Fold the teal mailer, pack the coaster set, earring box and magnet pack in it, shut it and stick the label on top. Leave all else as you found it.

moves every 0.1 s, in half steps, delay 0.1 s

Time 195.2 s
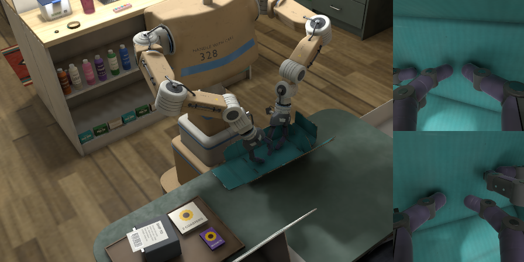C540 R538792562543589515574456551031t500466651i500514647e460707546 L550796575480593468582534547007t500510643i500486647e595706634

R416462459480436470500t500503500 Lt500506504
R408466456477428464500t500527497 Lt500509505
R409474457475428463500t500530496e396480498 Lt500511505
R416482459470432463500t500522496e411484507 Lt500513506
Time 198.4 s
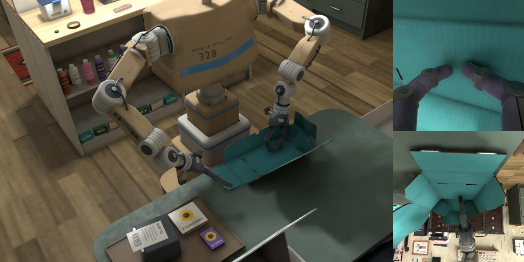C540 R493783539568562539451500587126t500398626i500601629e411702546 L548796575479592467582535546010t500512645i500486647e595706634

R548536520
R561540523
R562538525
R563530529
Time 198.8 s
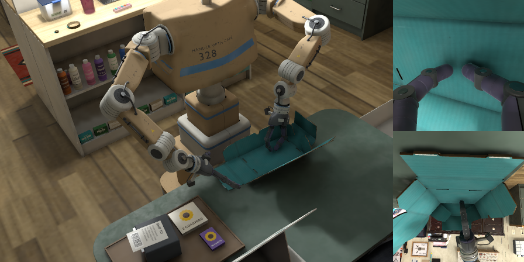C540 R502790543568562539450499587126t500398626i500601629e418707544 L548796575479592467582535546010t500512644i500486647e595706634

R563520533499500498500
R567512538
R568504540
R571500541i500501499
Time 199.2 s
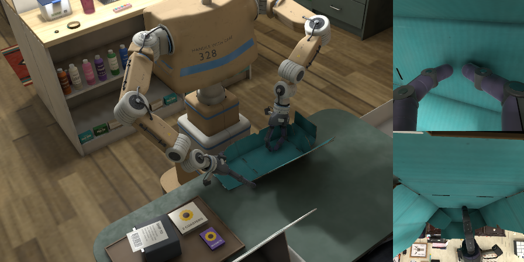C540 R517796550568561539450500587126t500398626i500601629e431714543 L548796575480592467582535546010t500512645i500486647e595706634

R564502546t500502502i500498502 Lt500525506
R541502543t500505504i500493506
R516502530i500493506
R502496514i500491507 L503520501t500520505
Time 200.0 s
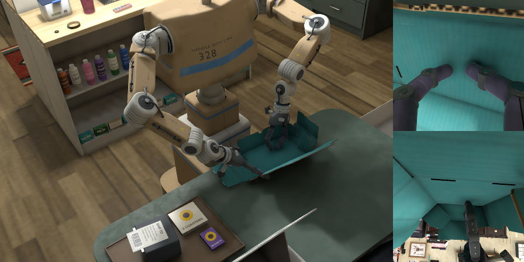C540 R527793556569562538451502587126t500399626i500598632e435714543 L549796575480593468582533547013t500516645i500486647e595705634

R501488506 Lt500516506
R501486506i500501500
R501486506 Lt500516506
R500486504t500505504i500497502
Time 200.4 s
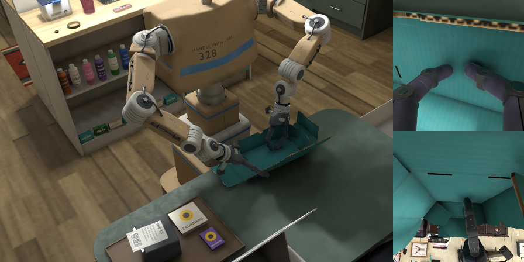C540 R527792557569561538451500587126t500401628i500598632e434713543 L549796575480593468582533547012t500514645i500486647e595705634

R497486503i500495503 Lt500516506
R497486503t500504503i500495503
R499486503t500504503i500495503 Lt500516506
R498486501t500505503i500494503
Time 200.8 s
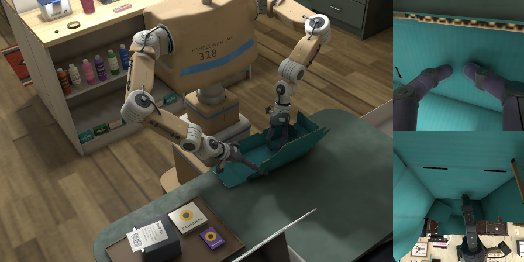C540 R526790557569561539451500587126t500405631i500595634e432712543 L549796575481593468582533547011t500514645i500486647e595705634

R498484501t500505503i500493504 Lt500515505
Rt500506504i500492505
Rt500508505i500489505
Rt500508505i500488505
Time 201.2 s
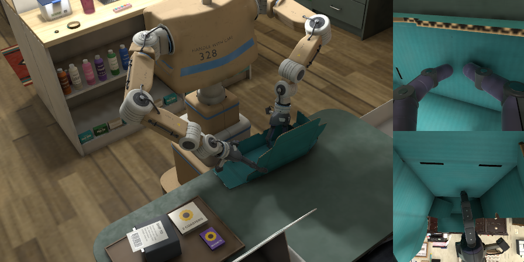C540 R525788557569561539451499587126t500411635i500589637e432711543 L550796575481593468582533547011t500513645i500486647e595705634

Rt500508505i500488505 Lt500515505
Rt500507504i500490504
Ri500491504
Rt500506503i500491504
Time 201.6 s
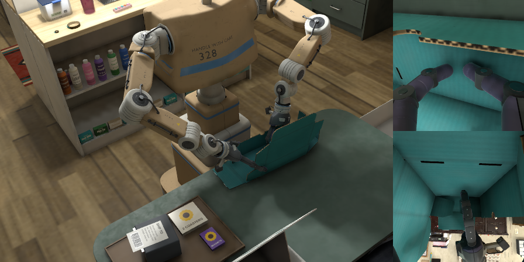C540 R525788557569561539451500587126t500417639i500580641e431711543 L550796575481593468582533547011t500513645i500486647e595705634

Lt500514505
Rt500516509i500481509
Rt500516508 Lt500514504
Rt500515507i500481508
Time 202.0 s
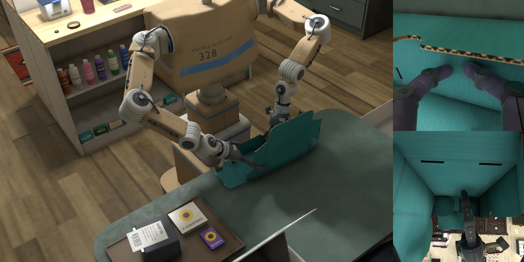C540 R525788557569561539451500587126t500424644i500575644e431711543 L550796575481593468582533547011t500513645i500486647e595705634

Rt500511504i500481506
Ri500480506
L503484507499504503500
L516434511496506500500
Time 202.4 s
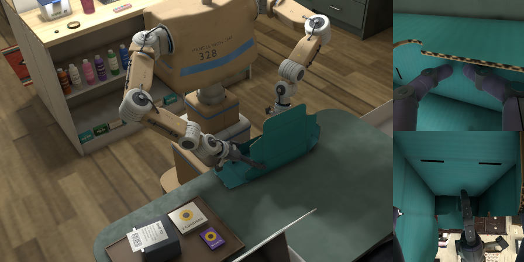C540 R525788557569561539451500587126t500429647i500574646e432711543 L549796575480593468582533546012t500515645i500486647e596705634

L540398515485510496500t500506502
L563394524474518490500t500492498
L582402522468520488500t500489497e574442583
L591416512472518491500t500491497e563454588
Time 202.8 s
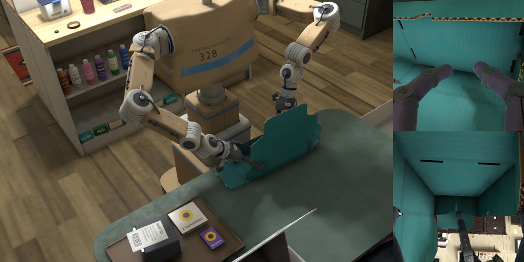C540 R526788557568561539450500587126t500428646i500573646e432711543 L560776578481588457588535534019t500521648i500486647e610692647

L594434489482514493500
L587460459492506497500
L574478441t500499500
Rt500509503i500480505 L553492441
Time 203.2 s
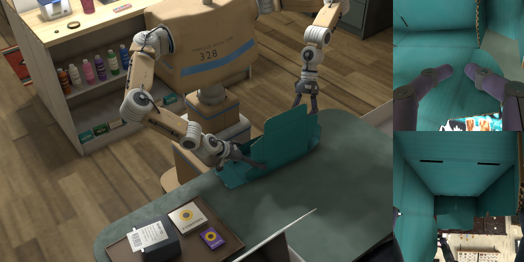C540 R526788557568561539450500587126t500427646i500573647e432711543 L579764573481584449591534523013t500515646i500486647e615688655

L529496476
L507498530t500502500i500499500
Rt500511503i500483503 L497494571501500508500t500502500
Rt500510502i500488501 L498492595506498524500e540502581
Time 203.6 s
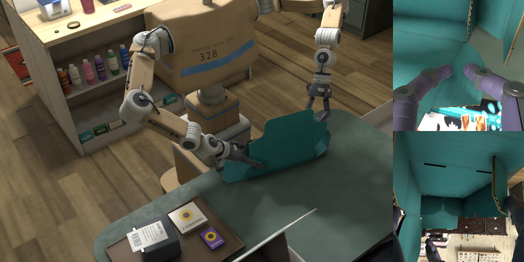C540 R526788557569561539451500587109t500433648i500559651e431711543 L584764572481584449591535523013t500515646i500486647e617688660

L509492599511498545500t500503500i500497500
Rt500508500i500492499 L524490588516500565500t500501500i500498500
Rt500506499 L540502574513502573500t500505500i500495500
Rt500503498i500499498 L553522570505504575500t500501500i500499500
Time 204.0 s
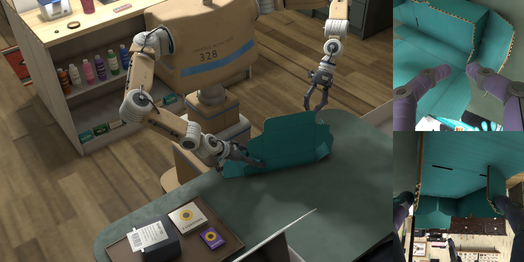C540 R526788557568562539450500587094t500441649i500551651e431711543 L586762589457578454577558527017t500517646i500484647e623692675

L562546565493506569500t500505500i500495500
Rt500501498i500502498 L567572558484508562500i500496500
Ri500502498 L552596543483506545500
Rt500495499i500511498 L518612520488504523500
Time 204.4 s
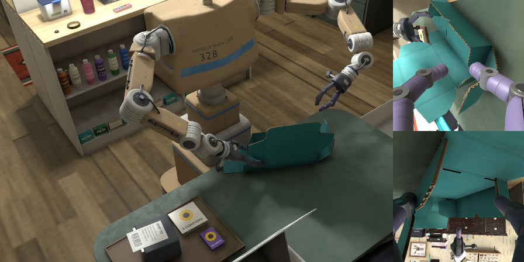C540 R526788557568562539451500587090t500444647i500550648e431711543 L599773603421542455537591521027t500522646i500479647e623713679

Rt500490500i500516499 L494592507495502509500
Ri500514499 L490548502
Rt500494500
Rt500496499
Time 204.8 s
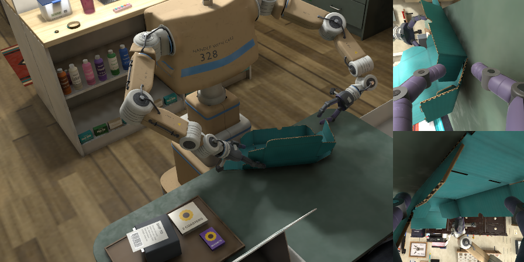C540 R526788557568562539450500587114t500434646i500565647e431711543 L600788605418535455531594517029t500523646i500478647e618723672

L498496501500500500500
Rt500499500 L498496501
L496496500
R496496502t500501500 L494498501
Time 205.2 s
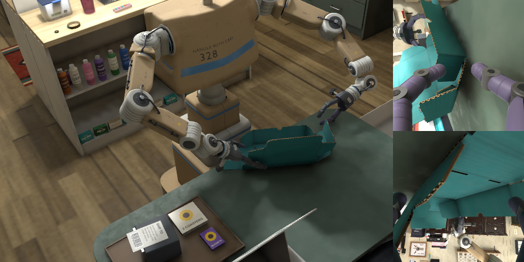C540 R526788557568562539450500587118t500432646i500567647e431711543 L600788605418535455531594517029t500523646i500478647e618723672

Rt500501500 L494498501
R496498500
L498496501
R498498501
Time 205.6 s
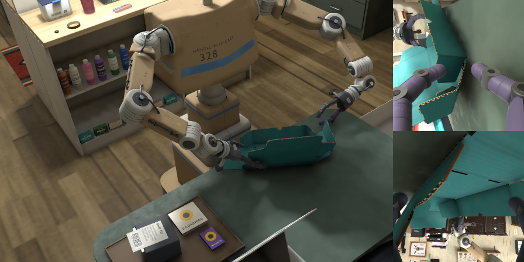C540 R525788557568562539450500587117t500432646i500567647e431711543 L599789604418535455531594517029t500523646i500478647e618723672

hold
hold
L496496502
R496496502 L494494501
hold
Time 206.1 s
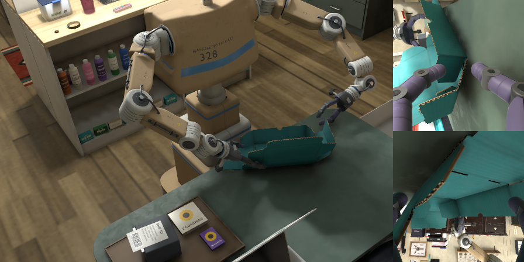C540 R525788557568562539450500587117t500432646i500567647e431711543 L599788604418535455531594517029t500523646i500478647e618723673

hold
R478480490t500498500i500503500 L497466503t500498500i500503500
R459464481500502500500t500494500i500506500 L496438502t500497499i500505498
R451464489501508497500t500490498i500511497 L492428497501502493500t500488496i500518494
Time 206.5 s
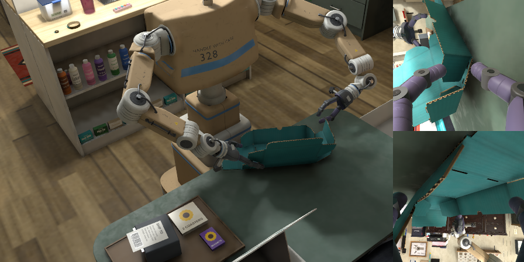C540 R521784555569562538451500587123t500430646i500570647e426708543 L599782604418535455531594517025t500521646i500480646e621718676

R457478506501514497500t500496500i500504500 L485434487502508484500t500496500i500504500
R463494521501524497500t500488494i500512494 L476440471505516472500t500498501i500501502
R466504531502530495500t500498499i500502499 L467448460507522457500i500495503
R466508537502532495500t500488492i500512492 L458454451507526447500t500496499i500507498
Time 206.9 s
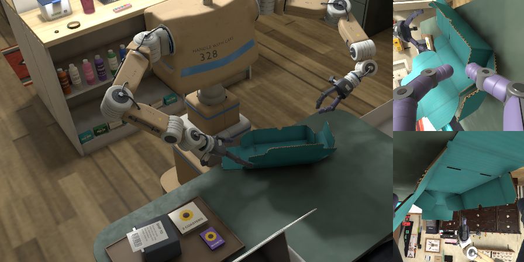C540 R513782558576560527466501594126t500419642i500580643e412709546 L594770599423553464551585515015t500516646i500485646e623703673

R465506540502534495500t500498499i500502499 L452458447509528441500t500499500i500501500
R468508541501534493500t500487490i500514491 L445468446509526441500t500497499i500506498
R475514537501532493500t500501500i500501500 L437480447507520447500t500502501i500497501
R493532529501522493500t500490492i500511492 L425498450503514457500t500499500i500502500
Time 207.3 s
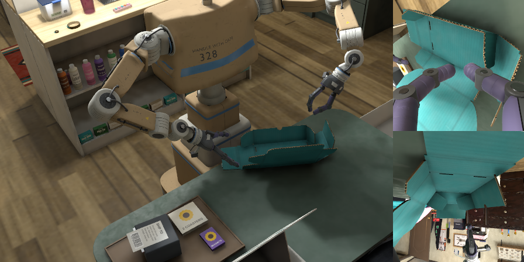C540 R507784564582557510487500599126t500411636i500588638e404713551 L585765589443579479580560508008t500514645i500490645e618689661

R512546523501512493500t500488490i500513491e527546501 L415516452502508464500t500501501i500496502
R515534513499504494500 L414534455499502474500
L419550461497500479500
Ri500503498 L441570476497498488500i500499500e460536450
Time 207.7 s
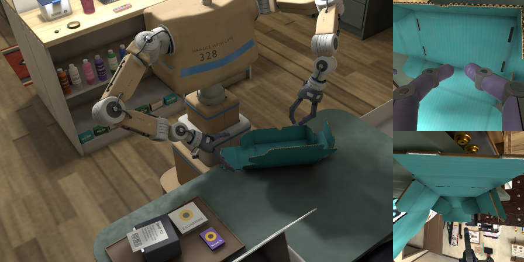C540 R509792568585553504495500600126t500399626i500601630e405721552 L566772577464592482593537504012t500515646i500486647e603686641

R500496504500500500500 L466588489498498495500e469552466
R502496504 L488592497
L496588502
L500566504
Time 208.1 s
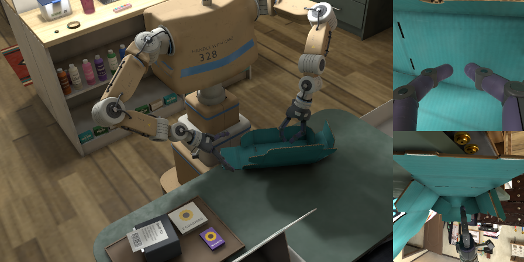C540 R509791568585553504495500600126t500399626i500603628e405721552 L562792575467593482594535504012t500515646i500486647e598698635

L502544504
L502522504
hold
L498508505500500500500t500507503
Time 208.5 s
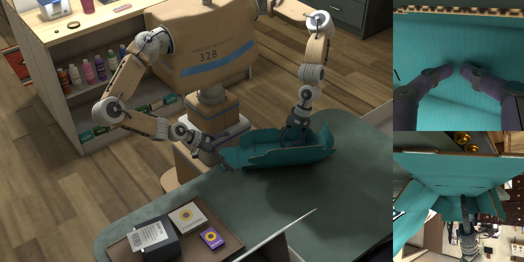C540 R508791568585553504495500600126t500399626i500603628e405721552 L562797575467592481594534504006t500509643i500486647e597702635

Lt500508504
Lt500510505
Lt500511505
R503498501 Lt500512506
Lt500514506
Lt500515506
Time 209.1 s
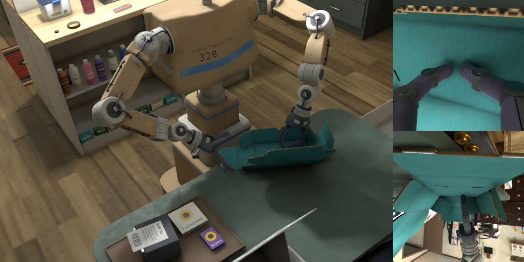C540 R509791568585553504495500600126t500399626i500602628e406721552 L562796575467593481594534504007t500509644i500486647e597701635

Lt500516506
Lt500517506
hold
R521498502499500498500 Lt500518506
R553500501500500496500 Lt500519506
R578500503502500495500 Lt500520506
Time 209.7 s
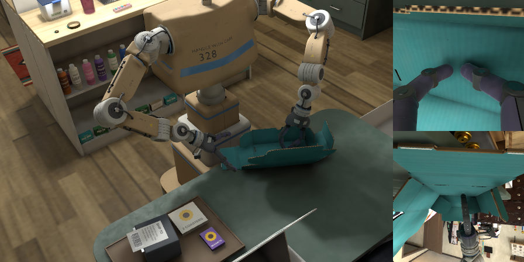C540 R514792568586551504495500600126t500399626i500602628e410723551 L562796575467593481594534504008t500511644i500486647e597701635

R587498503500502496500 Lt500520506
R586496506e578518487 Lt500521506
R586496506e582510488 Lt500522506
R563496509t500501501i500498501e561508495
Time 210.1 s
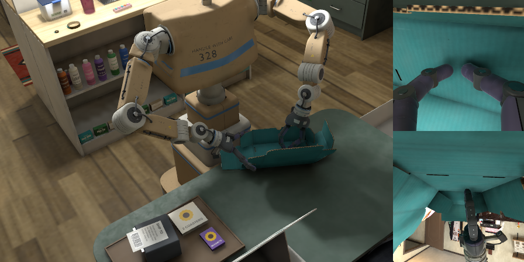C540 R532791567587549503496501600126t500398626i500603628e426727548 L561796575467593481594534504009t500512645i500486647e597701635

R529498511501498502500t500505504i500493506 Lt500522506
hold
R504496509i500494505 Lt500520506
R503496507i500494504
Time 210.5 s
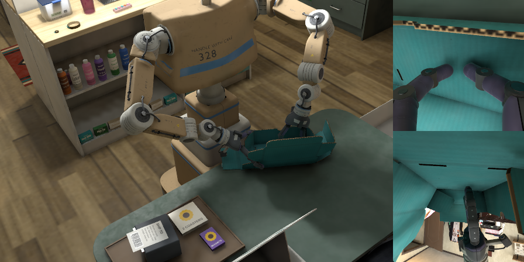C540 R535791568587550503496501600126t500399626i500600631e429728548 L562796575467593481594534504011t500514645i500486647e597701635

R502494505
R501492506 Lt500519506
R501492506t500506505i500496503
R501492506i500496503
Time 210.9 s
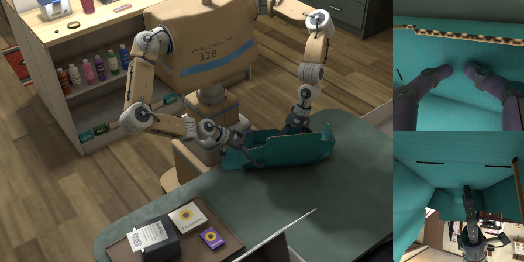C540 R535790569587550503496501600126t500400628i500596633e428728548 L562796575467593481594534504011t500513645i500486647e597701635

R498492505t500505504i500496503 Lt500519506
R498492505i500496502
R500492504t500504503
R499492503t500504503
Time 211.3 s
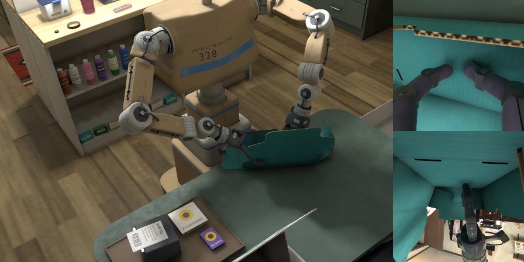C540 R534789569587550503496500600126t500404630i500592636e428727548 L562796575467593481594534504011t500513645i500486647e597701635

R499494503t500507505i500494503 Lt500519506
Rt500507505i500493503
Lt500518505
hold
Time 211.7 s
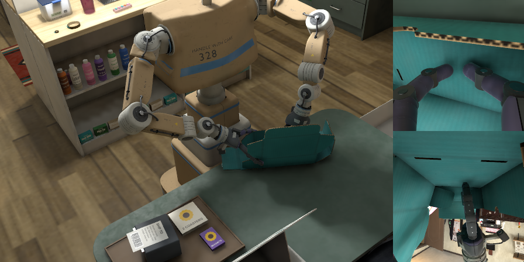C540 R534789569587550503496500600126t500408634i500587638e427727548 L562796575467593481594534504011t500513645i500486647e597701635

hold
hold
R503496503500498509500
R505494502501498517500
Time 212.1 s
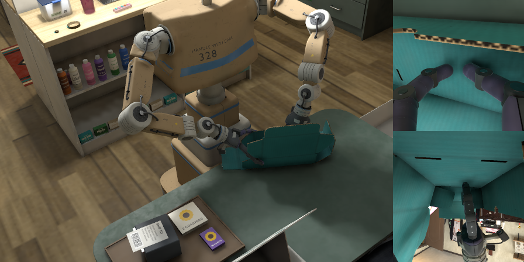C540 R534789570586552503497500600126t500409634i500586638e428726547 L562796575468593481594534504011t500513645i500486647e597701635

R507490501501498522500
R505490502498498521500t500502502 Lt500517505
R505490502498498514500t500503502i500498501
R503492503t500503502
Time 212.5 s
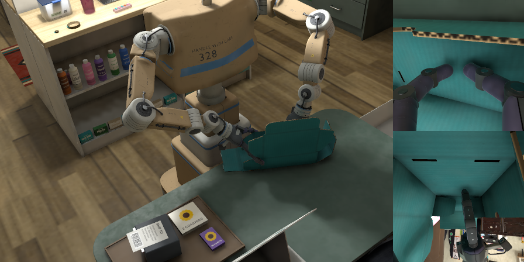C540 R534788569578562503497499600126t500410636i500585638e433721545 L562796574468593480594534504011t500514645i500486647e597701635

Rt500503502i500497501 Lt500516505
hold
Ri500498501
Lt500515505
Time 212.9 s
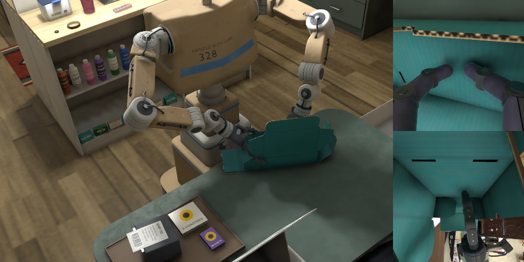C540 R534788569578563503497499600126t500411636i500584639e433720545 L562796574468593480594534504012t500514645i500486647e597701635

hold
Rt500503502
Lt500514505
R505494502i500499501
R506496499498496501500
R508496499496494502500 Lt500514505
R508496499496494502500i500497502
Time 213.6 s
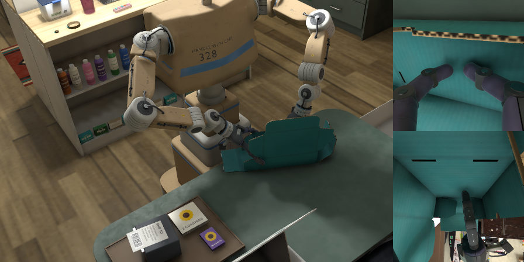C540 R535788569578563503497499600126t500411636i500585639e433720545 L562796574468593480594534504011t500514645i500486647e597701635

R509498500499494503500 Lt500513505
R509498500499494503500i500497502
R511498500t500501501i500499500
R508498499498494501500t500500499i500501499
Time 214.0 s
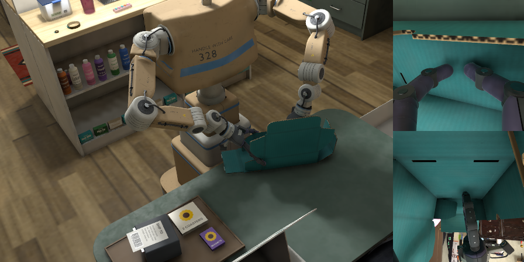C540 R535789568577564504495499600126t500410636i500584639e435719545 L562796574468593480594533504012t500514646i500486647e598701635

Ri500501499 Lt500512504
R503496503498494501500t500501501i500502500
R502494504t500505504i500495503
R501492502
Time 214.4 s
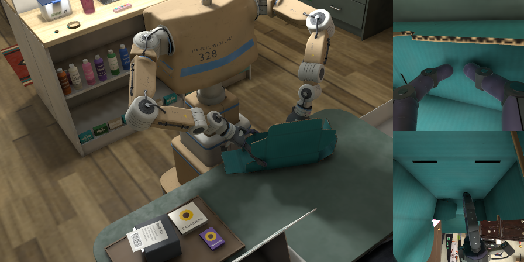C540 R536789568577564505495499600126t500408634i500587638e435719545 L562796574468593480594533504011t500514646i500486647e597701635

R501492502 Lt500512504
R502492504
R502492504 Lt500511504
R501490502
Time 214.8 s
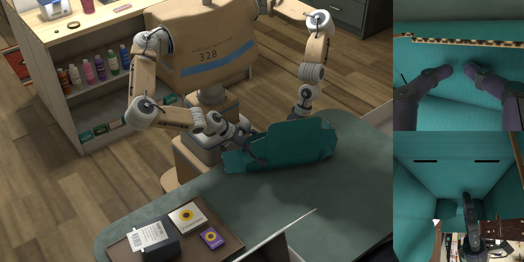C540 R535788568577564505494499600126t500411636i500583640e434719544 L562796574468593480594533504011t500514645i500486647e597701635

R499490503t500503502
R499490503
Ri500497502
R501490502t500502501
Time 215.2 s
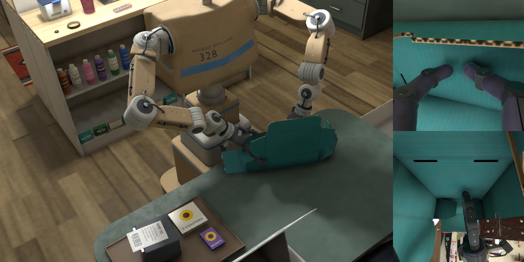C540 R535788568577564506494498600126t500413637i500582640e433719544 L562796574468593480594533504011t500514645i500486647e598701635

R501490502t500503502i500496502 Lt500511504
Rt500504503i500494503
Rt500505503i500493503
Rt500506503i500492504
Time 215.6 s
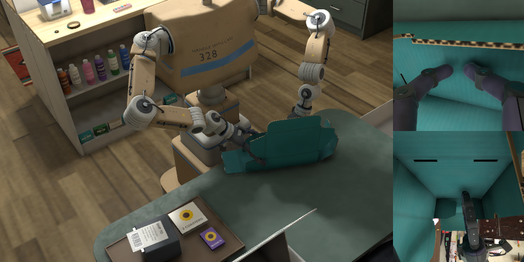C540 R534788568577564506494498600126t500414639i500580642e433718544 L562796574468593480594533504011t500514645i500486647e598701635

Rt500507504i500491504 Lt500510504
Rt500516508i500481508
Rt500517508i500481507
Rt500517507i500481507
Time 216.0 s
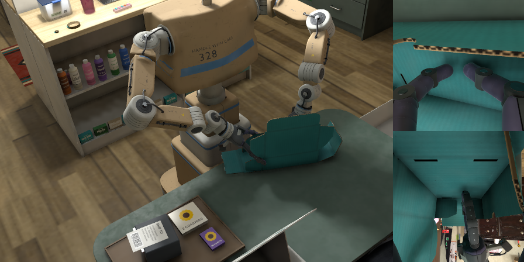C540 R534787567577564506494498600126t500420642i500572646e433718544 L562796574468593480594533504011t500514645i500486647e597701635

Rt500515506i500483505
R501498502500500500500i500483505
hold
Ri500482505
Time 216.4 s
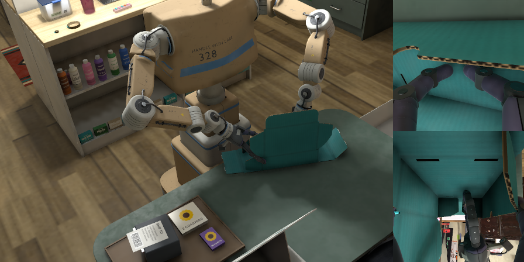C540 R534787567577563505495498600126t500424645i500570647e432718544 L563796574468593480594533504011t500514645i500486647e597701635

Lt500510504
Rt500512504i500483504
Rt500505502i500493502
Rt500499500i500501500
